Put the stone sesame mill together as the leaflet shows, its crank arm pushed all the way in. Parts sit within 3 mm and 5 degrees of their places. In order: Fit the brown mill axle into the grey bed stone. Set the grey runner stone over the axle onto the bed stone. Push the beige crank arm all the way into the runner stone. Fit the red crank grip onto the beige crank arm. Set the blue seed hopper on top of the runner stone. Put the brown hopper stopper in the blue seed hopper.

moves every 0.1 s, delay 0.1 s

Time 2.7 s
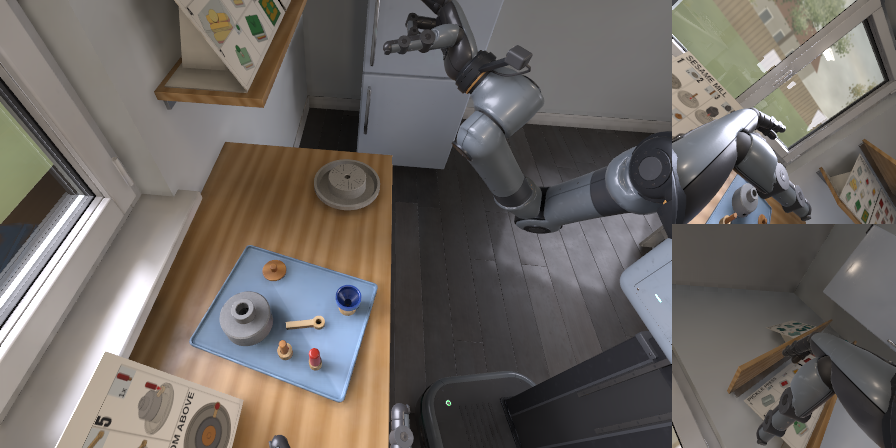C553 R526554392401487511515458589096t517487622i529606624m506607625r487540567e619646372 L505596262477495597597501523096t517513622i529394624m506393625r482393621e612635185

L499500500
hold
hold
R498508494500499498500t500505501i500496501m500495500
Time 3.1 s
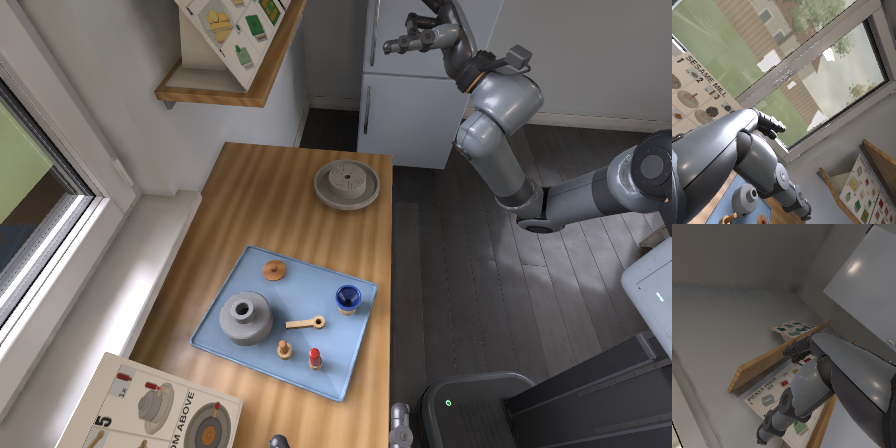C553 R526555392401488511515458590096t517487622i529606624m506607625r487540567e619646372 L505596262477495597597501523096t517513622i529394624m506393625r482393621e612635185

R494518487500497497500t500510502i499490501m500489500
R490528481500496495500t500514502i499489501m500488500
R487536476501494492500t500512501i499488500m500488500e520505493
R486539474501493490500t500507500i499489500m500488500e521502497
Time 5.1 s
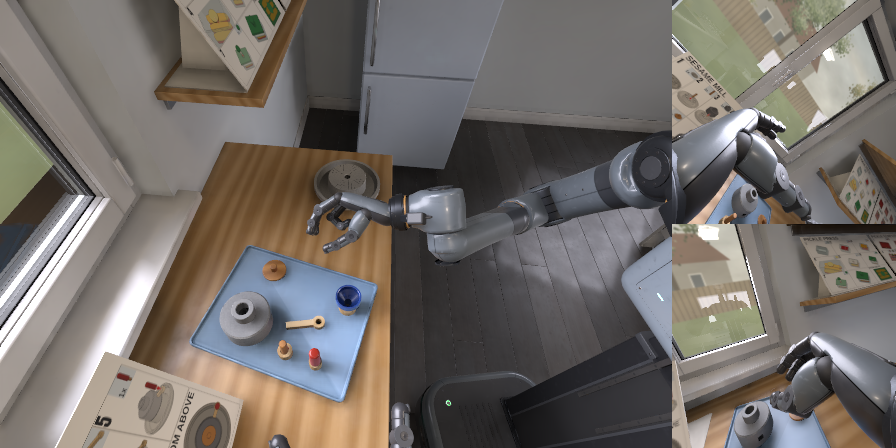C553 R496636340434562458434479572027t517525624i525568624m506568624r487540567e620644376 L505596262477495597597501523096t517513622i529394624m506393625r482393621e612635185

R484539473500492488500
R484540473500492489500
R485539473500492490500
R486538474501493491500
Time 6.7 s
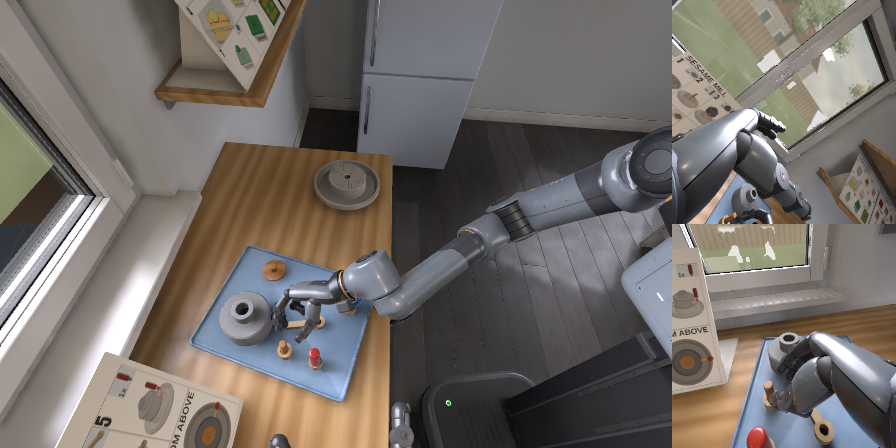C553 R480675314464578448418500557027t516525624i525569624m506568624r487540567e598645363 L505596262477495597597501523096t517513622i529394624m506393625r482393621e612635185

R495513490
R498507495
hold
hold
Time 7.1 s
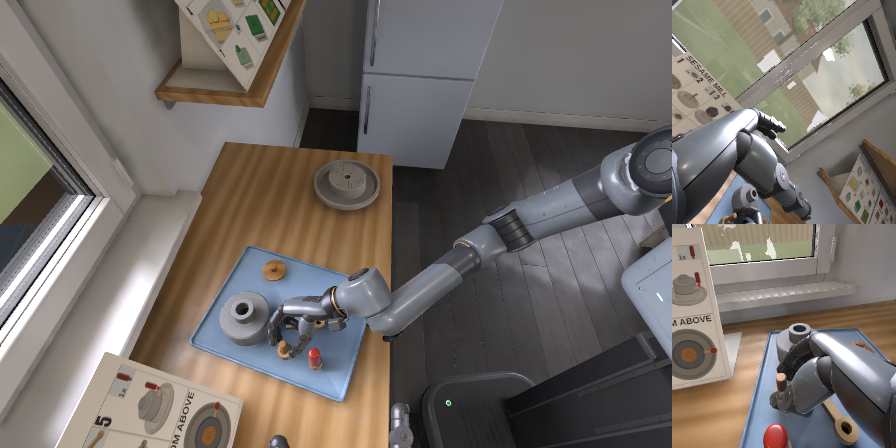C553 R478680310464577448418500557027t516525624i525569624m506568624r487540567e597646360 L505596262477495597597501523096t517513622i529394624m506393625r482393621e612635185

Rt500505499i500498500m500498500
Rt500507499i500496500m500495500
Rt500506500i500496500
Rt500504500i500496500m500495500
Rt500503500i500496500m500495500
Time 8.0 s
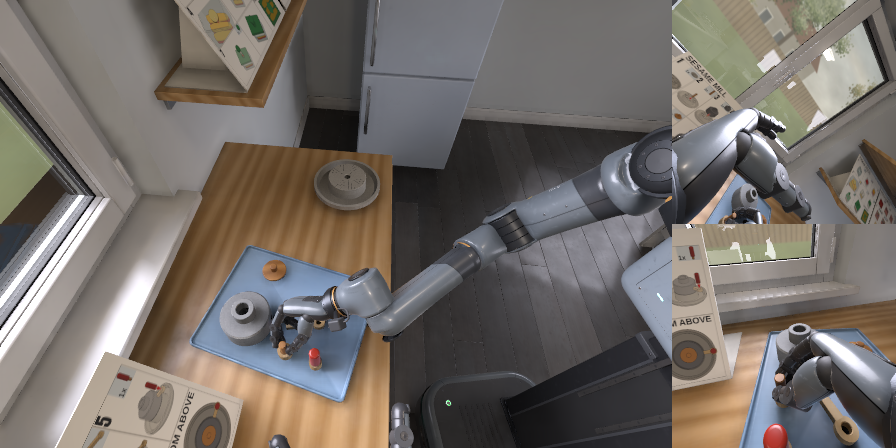C553 R477680311464577448418500557011t516532624i525560625m506559625r487540567e597646360 L505596262477495597597501523096t517513622i529394624m506393625r482393621e612635185

Rt502513496i500496498m500495498r500500497
Rt502516495i500495498m500494498
Rt501511497m500495498r500500497
Rm500494497r500500497
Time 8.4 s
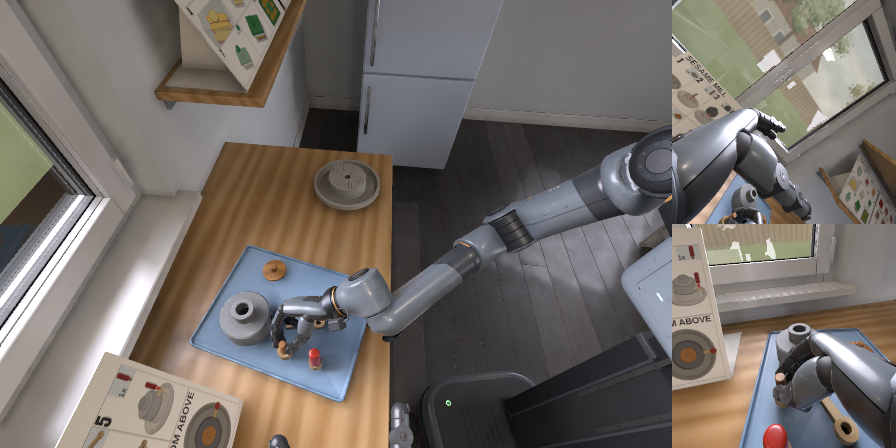C553 R477680311464577448418500557009t516535623i525561625m506559625r487540564e597646360 L505596262477495597597501523096t517513622i529394624m506393625r482393621e612635185

Rr500500497
Ri500495498r500500497
R500498500
R500492500r500501497
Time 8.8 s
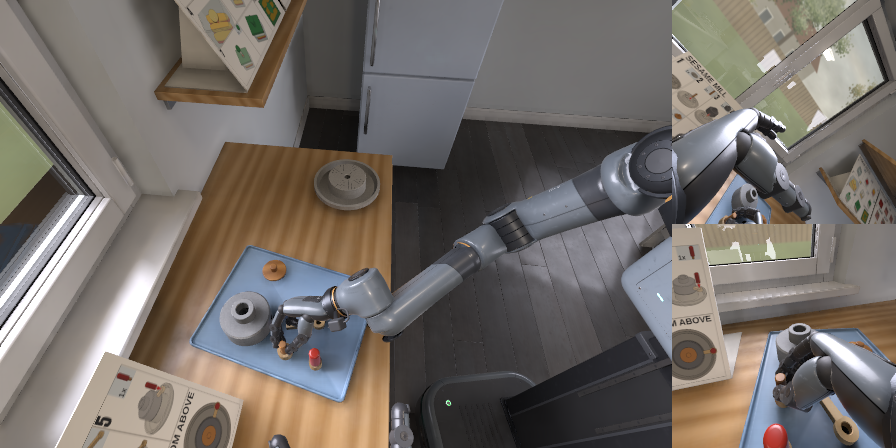C553 R478680311464577448418500557009t516534623i525561624m506559624r487540560e597646360 L505596262477495597597501523096t517513622i529394624m506393625r482393621e612635185

R500485502
R502481507500501500500
R505480516500503500500r500501498e504497512
R509485530500507500500e511498517
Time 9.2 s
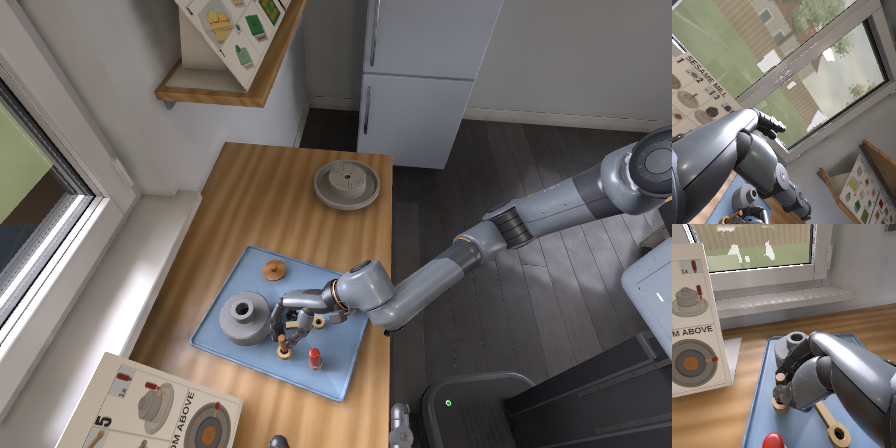C553 R478672314463577449419500559009t516534623i525561624m506559624r487542557e598645363 L505596262477495597597501523096t517513622i529394624m506393625r482393621e612635185

R512489544500510500500
R514493550501512499500r500501500
R514495551501513499500t502513496i500494498m500493497
R514497549501514500500t502514495i499493498m500492497e521501513
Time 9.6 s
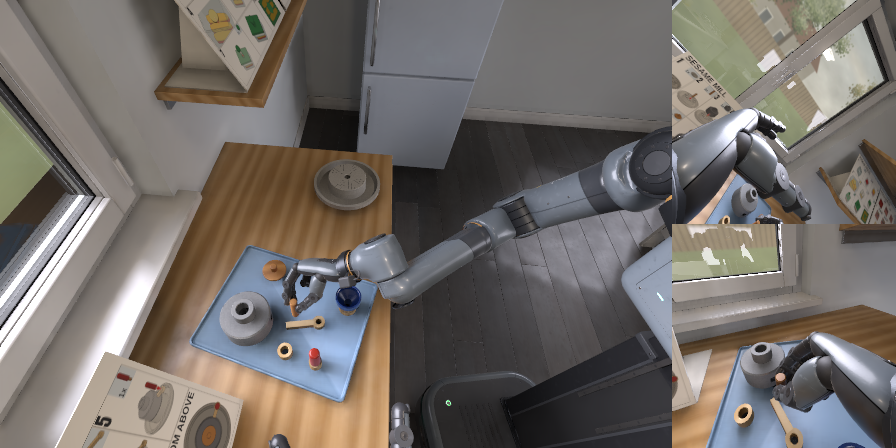C553 R485669334455578456430500572009t516535623i525561624m506559624r486543556e607645369 L505596262477495597597501523096t517513622i529394624m506393625r482393621e612635185

R514497550501515500500t502515495m500492496e521500512
R514497550501515499500i499492498e519500509
R514498550501516499500t502514495e518500506
R514498549502516500500e516500505
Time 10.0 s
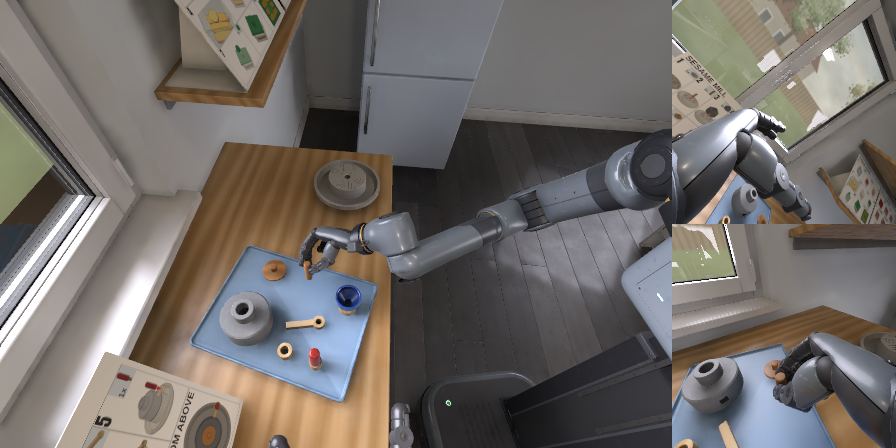C553 R491667355447579468448499585008t517535623i525561625m506559624r486543557e616645374 L505596262477495597597501523096t517513622i529394624m506393625r482393621e611635185

R514498549502517500500e514500504
R514497549501517499500e512500503
R513497548501517499500e509500502
R513498549501517499500e508499502
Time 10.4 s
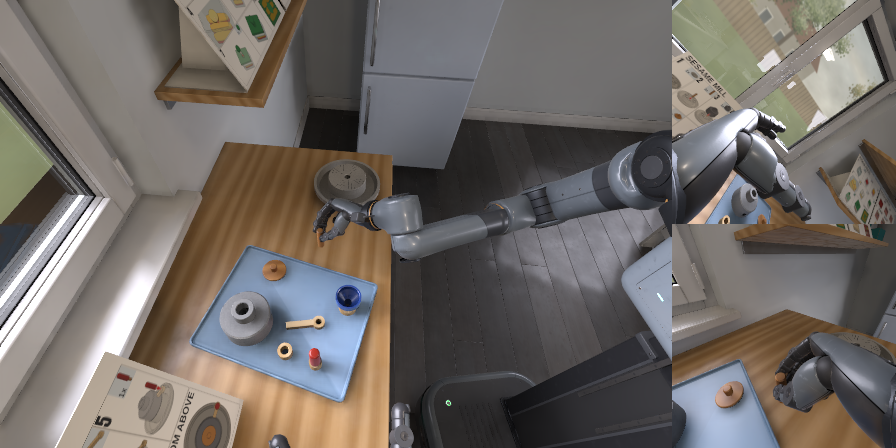C553 R498666377441579484471498596008t517535623i525561625m506559624r486543557e621645375 L505596262477495597597501523096t517513622i529394624m506393625r482393621e612635185

R513498549501517500500t501512496i499493497e506499503
R514498549501517500500t502514495i499492497e505499503
R514498549502516499500t502512496i499493497e503498503
R513497549502515499500t501511497i500494498m500493497e501497504
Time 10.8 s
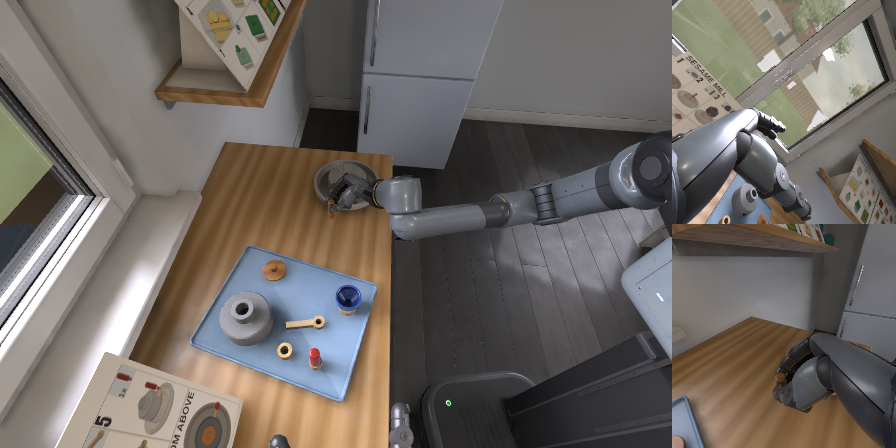C553 R504665398440580499495497600009t517535623i525561624m506559624r486543557e624644376 L505596262477495597597501523096t517513622i529394624m506393625r482393621e612635185

R513497549501515499500t501509497i500495498m500494497e500497505
R513498549501514500500t501510497e499497506
R513498549501513500500e499496507
R513498547501511499500t501510497e499495507
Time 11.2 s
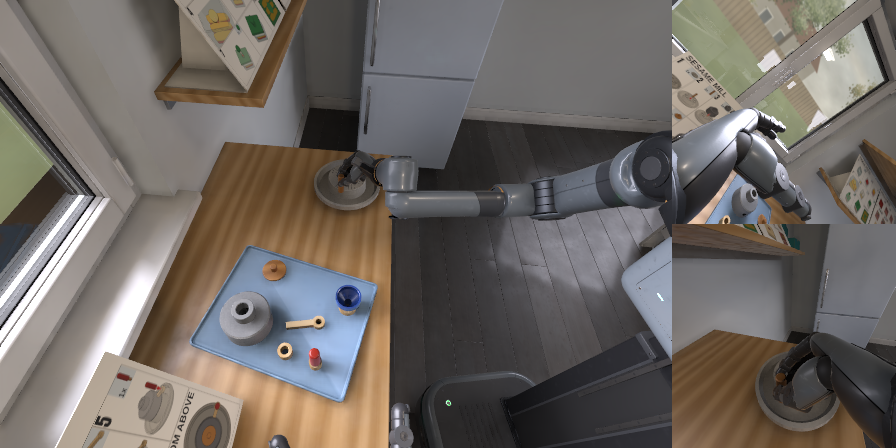C553 R511664420441580513515496599009t517534623i525561624m506559624r486543557e624643379 L505596262477495597597501523096t517513622i529394624m506393625r482393621e612635185

R511499542501509499500e498495507
R508504529501506500500
R504508515501504500500
R502506506
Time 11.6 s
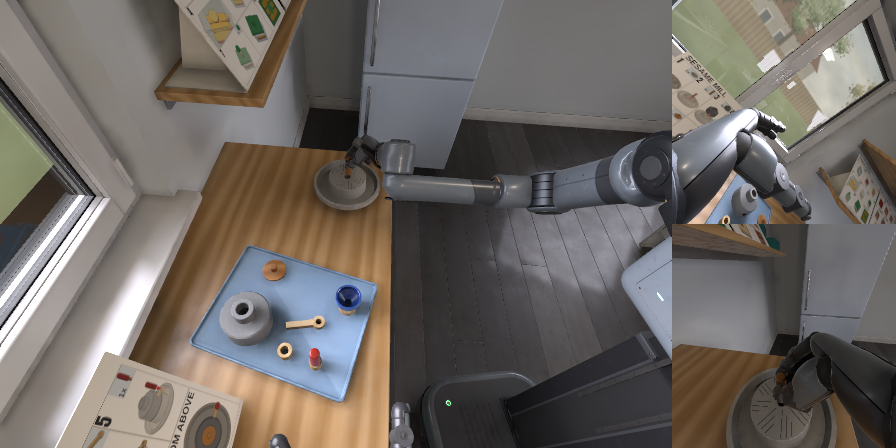C553 R515665434443580519525494597009t517534623i525561624m506559624r486543557e623641381 L505596262477495597597501523096t517513622i529394624m506393625r482393621e612635185

hold
hold
R501500500i500495499
hold
R499502499500500501500
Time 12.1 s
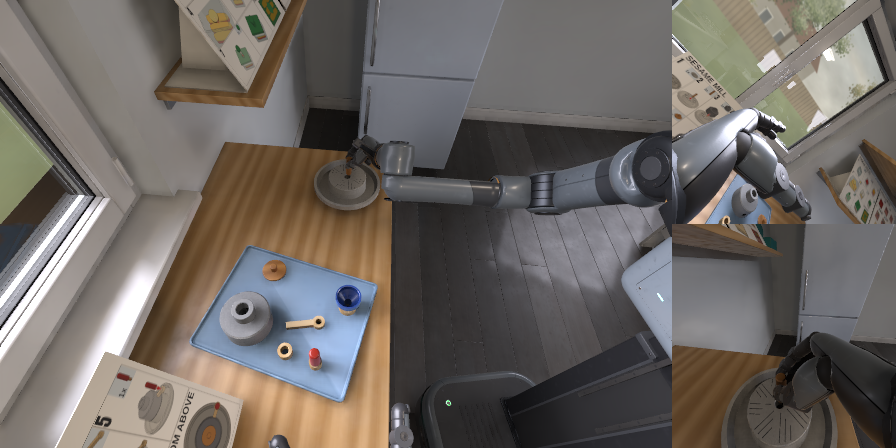C553 R515666434444580520525494597009t517534623i525561624m506559624r486543557e623642381 L505596262477495597597501523096t517513622i529394624m506393625r482393621e612635185

R498504498500500502500
R498505498500500503500
R499505499
R500505500
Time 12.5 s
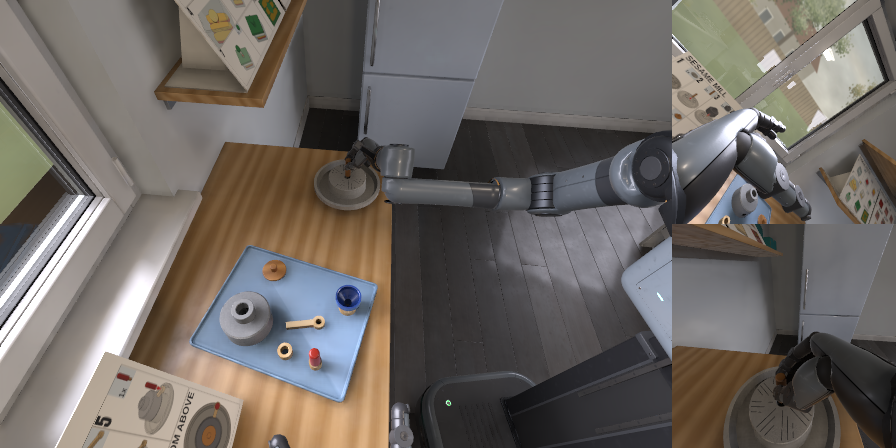C553 R514667433441578520526495596009t517534623i525561624m506559624r486543557e624642379 L505596262477495597597501523096t517513622i529394624m506393625r482393621e612635185

R500505500
R500506500
R501506500
R501506499
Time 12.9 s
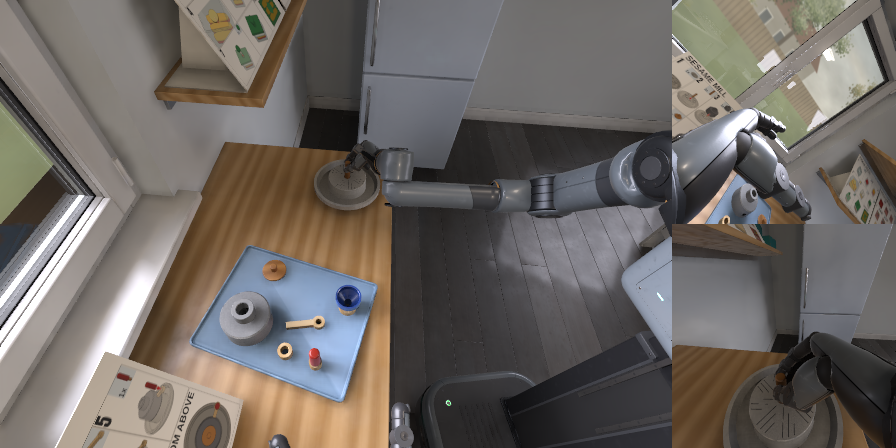C553 R514670433441578520526495597009t517534623i525561624m506559624r486543557e624643379 L505596262477495597597501523096t517513622i529394624m506393625r482393621e612635185

R500506499
R500505500
R500505500
R500506500
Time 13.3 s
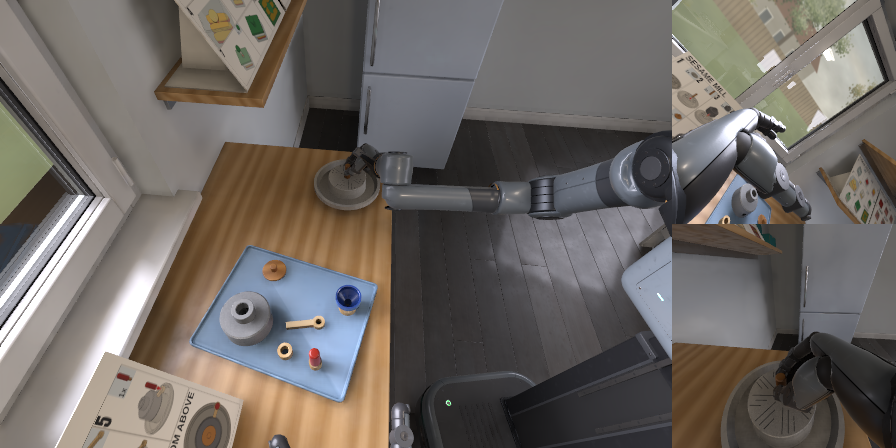C553 R514672433441578520526495597009t517534623i525561624m506559624r486543557e624643378 L505596262477495597597501523096t517513622i529394624m506393625r482393621e612635185

R500506500
R500504500
Ri500494498m500493497
Rt501511497i500493498
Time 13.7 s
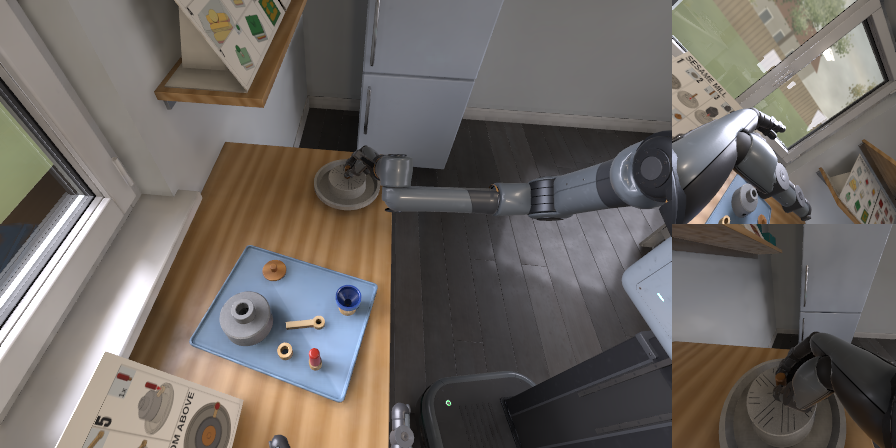C553 R514674433441578520526495597009t517534623i525561624m506559624r486543557e624643378 L505596262477495597597501523096t517513622i529394624m506393625r482393621e612635185

Rt501513496m500492496
R500501500t501514495i499492497m500491496
hold
hold
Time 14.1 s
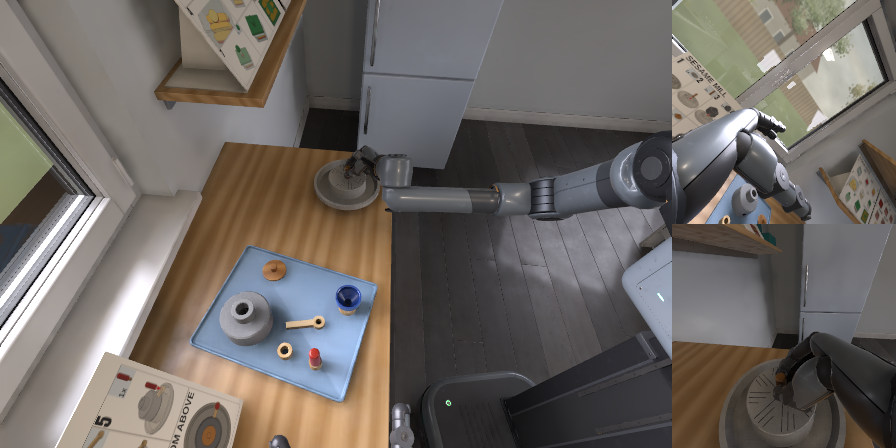C553 R514674433441578520526495597008t517535623i525560624m506559624r486543557e624643378 L505596262477495597597501523096t517513622i529394624m506393625r482393621e612635185

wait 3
Rt501510497i500495498m500493497
Rt500504499i500498499m500498499
R500500500t500499500i500501500m500501500
Rt500499500i500501500
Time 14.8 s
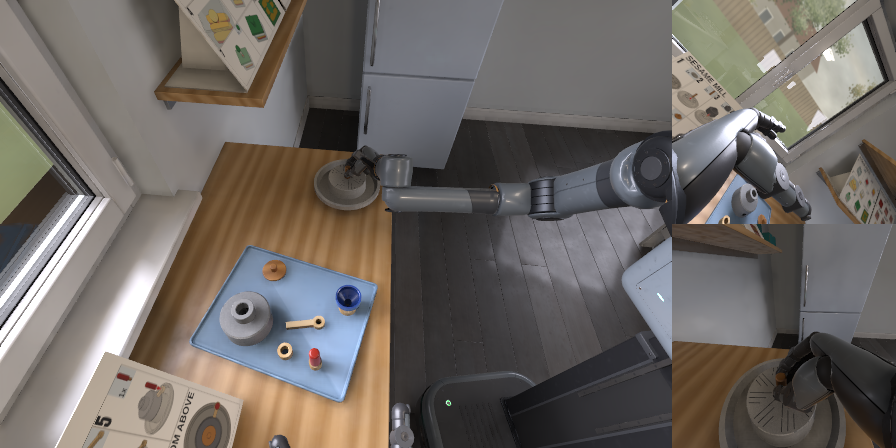C553 R514674433441578520526495597010t517534623i525562624m506559624r486543557e624643378 L505596262477495597597501523096t517513622i529394624m506393625r482393621e612635185

Rt500498500i500501500m500502500
Rt500498500i500502500m500503500
Rt500497500i500503500m500503500
Ri500502500m500503500r500500501
Rt500498500m500503500r500499505
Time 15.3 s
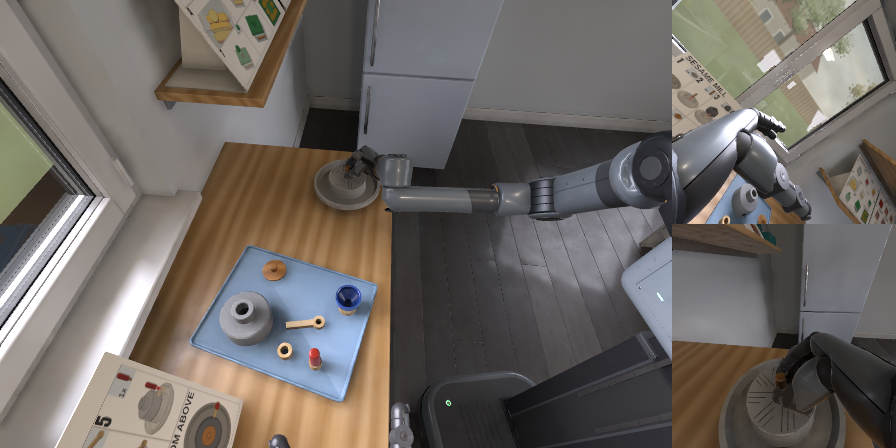C553 R514674433441578520526495597017t516531623i525565624m506563624r486543557e624643378 L505596262477495597597501523096t517513622i529394624m506393625r482393621e612635185

Rt500498500
Rr500499505
Rr500499505
Ri500501500r500499504
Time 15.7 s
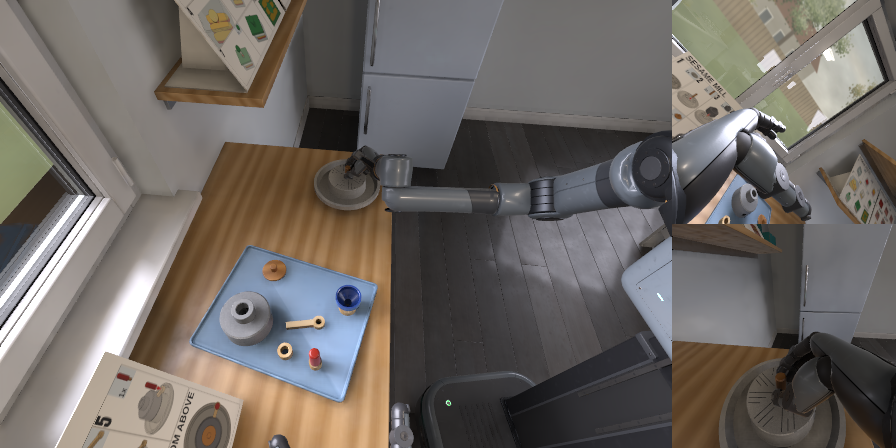C553 R514674433441578520526495597020t516529623i525565624m506565624r487542562e624643378 L505596262477495597597501523096t517513622i529394624m506393625r482393621e612635185

R500498500t500496501i500504501m500504501r500499503
R500488500t500490501i501510501m500510501
R499476499500499500500t500486500i501514500m500514500
R495469490500498500500t500483500i502516500m500516500
